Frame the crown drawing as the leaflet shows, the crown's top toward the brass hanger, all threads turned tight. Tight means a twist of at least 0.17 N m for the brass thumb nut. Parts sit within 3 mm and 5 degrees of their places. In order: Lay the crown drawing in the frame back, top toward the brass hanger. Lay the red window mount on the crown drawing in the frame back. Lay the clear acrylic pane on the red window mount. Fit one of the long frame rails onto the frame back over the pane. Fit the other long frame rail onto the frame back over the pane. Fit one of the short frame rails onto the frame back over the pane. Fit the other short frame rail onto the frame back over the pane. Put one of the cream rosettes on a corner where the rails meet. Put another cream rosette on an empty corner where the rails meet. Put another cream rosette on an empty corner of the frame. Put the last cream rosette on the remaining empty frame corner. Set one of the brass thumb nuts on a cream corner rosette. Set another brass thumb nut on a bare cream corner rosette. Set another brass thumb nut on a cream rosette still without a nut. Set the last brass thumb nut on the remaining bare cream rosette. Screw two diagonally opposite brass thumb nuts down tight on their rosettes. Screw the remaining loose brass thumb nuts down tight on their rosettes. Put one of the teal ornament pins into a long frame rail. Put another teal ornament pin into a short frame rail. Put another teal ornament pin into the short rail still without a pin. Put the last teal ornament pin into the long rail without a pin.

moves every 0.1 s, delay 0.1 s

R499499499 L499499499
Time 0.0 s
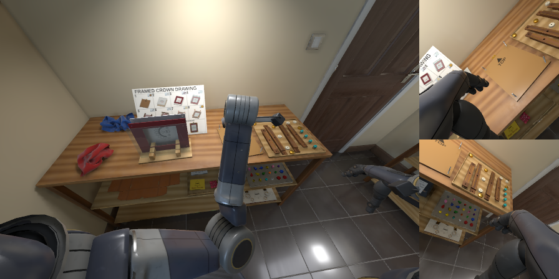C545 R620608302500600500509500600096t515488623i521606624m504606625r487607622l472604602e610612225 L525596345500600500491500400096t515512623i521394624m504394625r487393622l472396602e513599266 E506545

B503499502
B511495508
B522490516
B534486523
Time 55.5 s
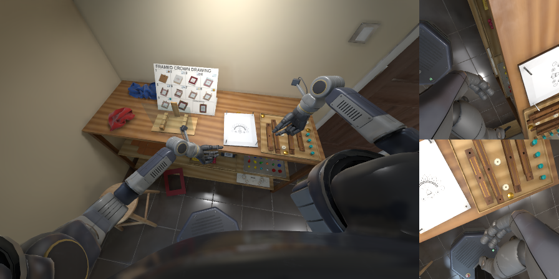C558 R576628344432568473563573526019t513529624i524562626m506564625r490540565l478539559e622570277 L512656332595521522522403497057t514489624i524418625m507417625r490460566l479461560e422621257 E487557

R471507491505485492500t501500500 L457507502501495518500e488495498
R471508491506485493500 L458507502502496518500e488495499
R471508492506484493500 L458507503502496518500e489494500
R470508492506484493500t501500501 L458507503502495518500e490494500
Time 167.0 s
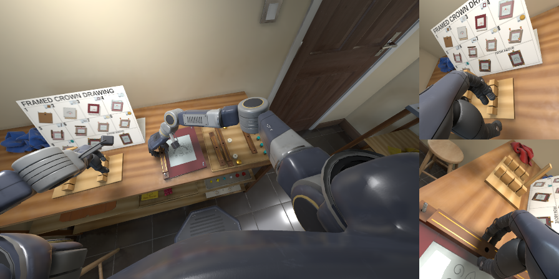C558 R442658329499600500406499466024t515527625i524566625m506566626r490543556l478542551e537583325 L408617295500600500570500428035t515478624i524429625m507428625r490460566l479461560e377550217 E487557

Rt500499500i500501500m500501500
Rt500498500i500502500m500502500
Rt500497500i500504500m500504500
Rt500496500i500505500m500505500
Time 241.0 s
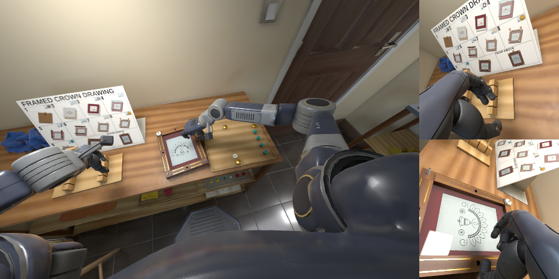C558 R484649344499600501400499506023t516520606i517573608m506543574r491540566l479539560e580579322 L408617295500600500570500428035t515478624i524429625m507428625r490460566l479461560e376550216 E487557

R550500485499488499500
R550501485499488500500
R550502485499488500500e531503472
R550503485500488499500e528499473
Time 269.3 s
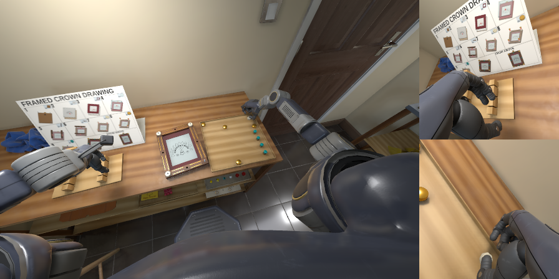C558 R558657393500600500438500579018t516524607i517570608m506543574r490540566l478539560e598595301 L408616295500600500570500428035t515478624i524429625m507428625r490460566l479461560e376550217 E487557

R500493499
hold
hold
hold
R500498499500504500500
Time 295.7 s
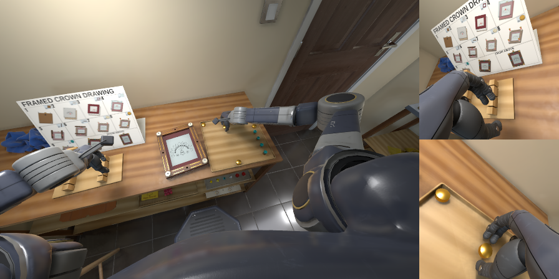C558 R524662376500600500476500597037t515521625i524573625m506573625r490540566l479539560e591572318 L408617295500600500570500428035t515478624i524429625m507428625r490460566l479461560e376550217 E487557

Rt500505500i500496500m500496500
Ri500495500
Rt500505500i500495500m500495500
Rt500505500i500495500m500495500
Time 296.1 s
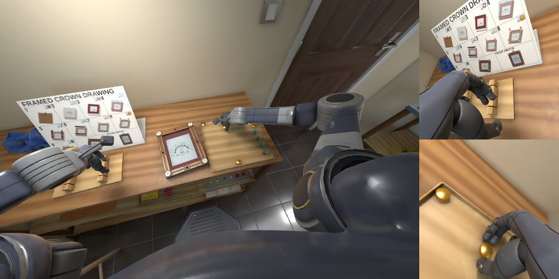C558 R524662376500600500476500597029t515525625i524569625m506569625r490540566l479539560e591572318 L408617295500600500570500428035t515478624i524429625m507428625r490460566l479461560e376550217 E487557

Rt500505500i500495500m500495500
Ri500495500m500495500
Rt500505500i500495500m500495500
Rt499500500i500495500m500501500
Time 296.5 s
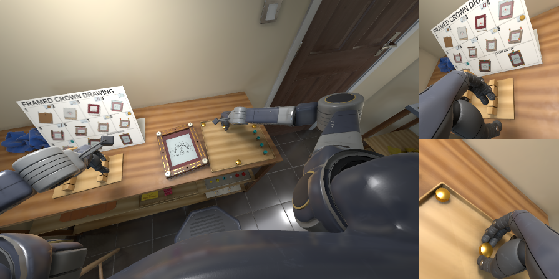C558 R524662376500600500476500597020t516529625i524564626m506565625r490540566l479539560e591572318 L408617295500600500570500428035t515478624i524429625m507428625r490460566l479461560e376550217 E487557

Rt500503499i500499499m500499499
Rt500507498i499498499m500497499r500500499l500500499
Ri499499499m500497499r500500497l500500497
hold
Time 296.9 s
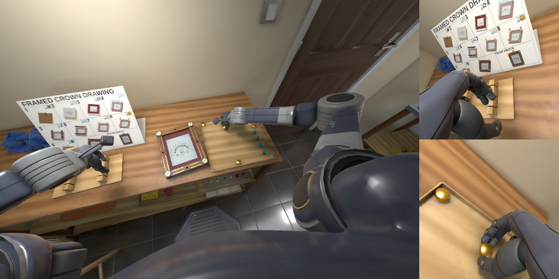C558 R524662376500600500476500597019t515529625i524563625m506564625r490540566l479539559e591572318 L408617295500600500570500428035t515478624i524429625m507428625r490460566l479461560e376550217 E487557

Rt501505499r500500497
Rr500500497l500501498
hold
R501497499
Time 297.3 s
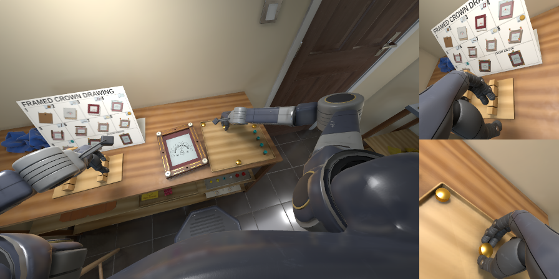C558 R524662376500600500476500597019t516530625i523563625m506564625r491540562l479540556e591572318 L408617295500600500570500428035t515478624i524429625m507428625r490460566l479461560e376550217 E487557

R501489499e499490503
R498480499
R488476497500497500500
R476474495500494500500
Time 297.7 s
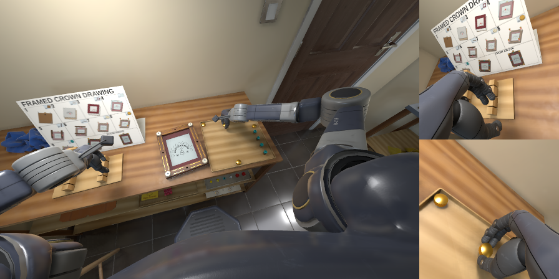C558 R523656376500600500475500597019t516530625i523563625m506564625r491540561l478540555e592568318 L408617295500600500570500428035t515478624i524429625m507428625r490460566l479461560e376550217 E487557

R464475493500491500500e482482513
R455478492500488500500t499505499m500497499r499501499e476484515
R450483490500487500500e472489515
R449487490500487500500e469495514
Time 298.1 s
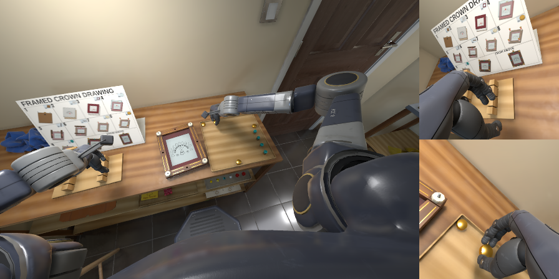C558 R506646373500600500461500592018t516530625i523562625m506565625r490541561l478540555e585561323 L408616295500600500570500428035t515478624i524429625m507428625r490460566l479461560e376549217 E487557

R448492490500486500500e467497513
R448497490500486500500e463501512
R448499490500486500500e462503510
R448499490500486501500i500499500m500496499l501500499e460504508
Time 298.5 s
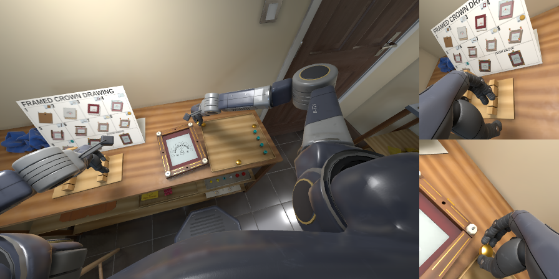C558 R483644368500600500443501582018t516530625i523562625m507565625r490541560l478540555e570559329 L408617295500600500570500428035t515478624i524429625m507428625r490460566l479461560e376550217 E487557

R448499489500487501500e459505506
R448499489501487501500t500505499e460508503
R448499490501486501500t500506498i500498499m499495498r500501499e460510500
R449499491500486500500t500507498l500501499e456510498
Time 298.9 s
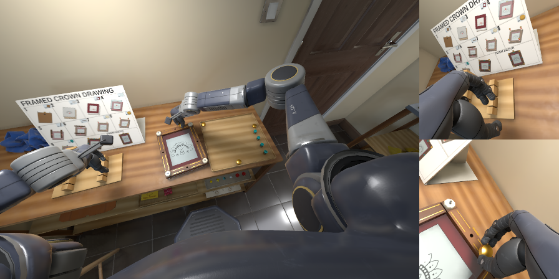C558 R460644364500600500427500568018t516530625i523561625m507565626r490541560l479540554e553561331 L408616295500600500570500428035t515478624i524429625m507428625r490460566l479461560e377550216 E487557

R452501490500487500500m500494498r500501499e459512495
R455500491501488501500i500499500r500500499e461514493
R463499493501490501500r500500499e466512492
R472500494501492500500
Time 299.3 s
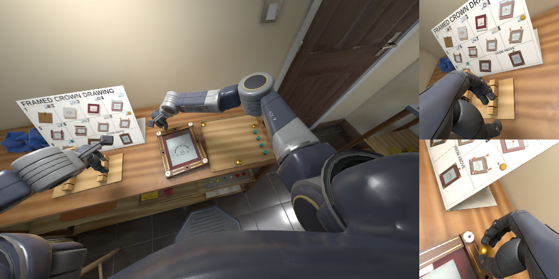C558 R439644360500600500415500553017t516531624i523561625m507565626r490542559l478541554e536566329 L408616295500600500570500428035t515478624i524429625m507428625r490460566l479461560e377549217 E487557

R482500496501495500500
R489500496500497501500
R496499498
hold
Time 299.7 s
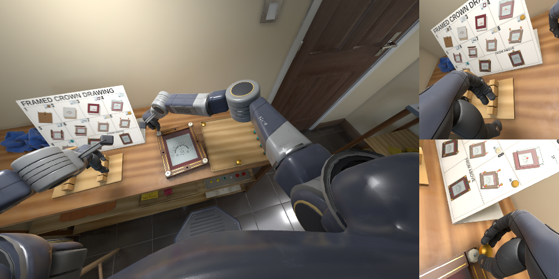C558 R431644358500600500412500547017t516531624i524561625m507565626r490542559l478541553e527569326 L408616295500600500570500428035t515478624i524429625m507428625r490460566l479461560e377549217 E487557

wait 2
R501499499
hold
R501502498501500499500
R501508497503500498500
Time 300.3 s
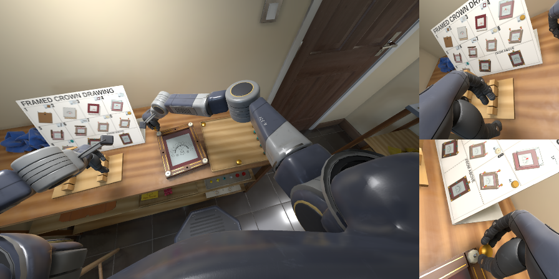C558 R431644358500600500412500547017t516531624i524561625m507565626r490542559l478541553e527569325 L408616295500600500570500428035t515478624i524429625m507428625r490460566l479461560e377549217 E487557

R501511497504499498500
R501511498
R501508499501500500500
R501506499
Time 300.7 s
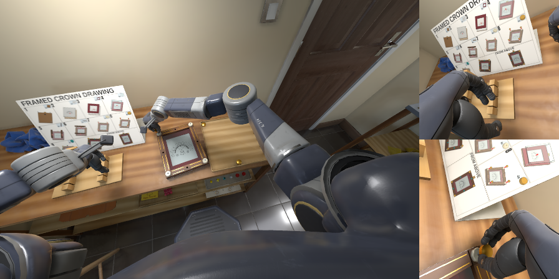C558 R431649358502600504411500546017t516531624i524561625m507565626r490542559l478541553e525571325 L408616295500600500570500428035t515478624i524429625m507428625r490460566l479461560e377549217 E487557

R502504499
hold
R502503499
hold
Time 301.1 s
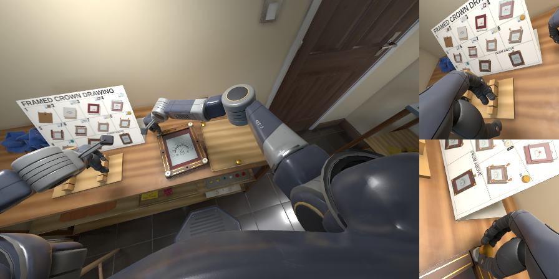C558 R431650358502600504412499547017t516531624i523560625m507564625r490542559l478541553e524572325 L408616295500600500570500428035t515478624i524429625m507428625r490460566l479461560e377549217 E487557

hold
R502497498
R502492498
R502488499
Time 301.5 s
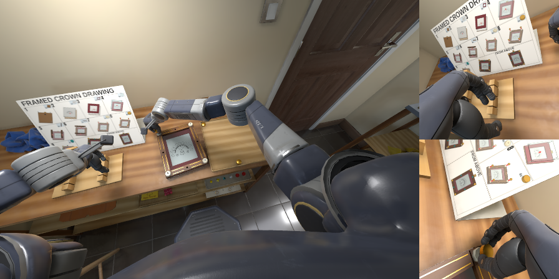C558 R431650358502600504412500547017t516531624i523560625m507565626r490542559l478541553e525572324 L408616295500600500570500428035t515478624i524429625m507428625r490460566l479461560e377549217 E487557

R502486500e501490502
R501488499
R501492498
R501495499
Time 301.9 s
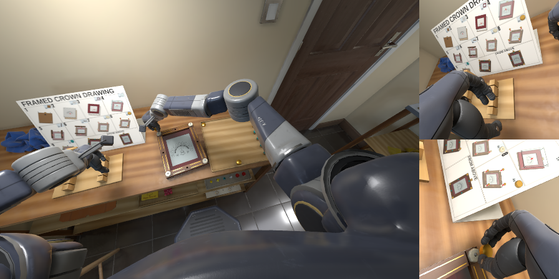C558 R431645358502600504412500547017t516531624i523560625m507565626r490542559l478541553e526568325 L408617295500600500570500428035t515478624i524429625m507428625r490460566l479461560e377550217 E487557

hold
hold
hold
hold
hold
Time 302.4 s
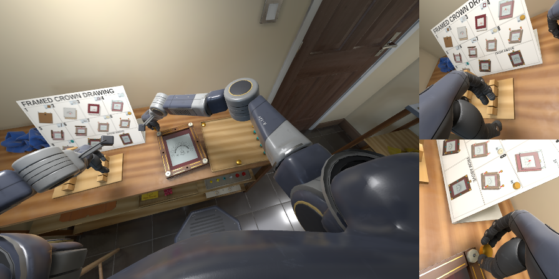C558 R431644358502600504412500547017t516531624i523560625m507565626r490542559l478541553e526568325 L408617295500600500570500428035t515478624i524429625m507428625r490460566l479461560e377550217 E487557

R502499498
hold
R502499499
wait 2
R501504498502500500500
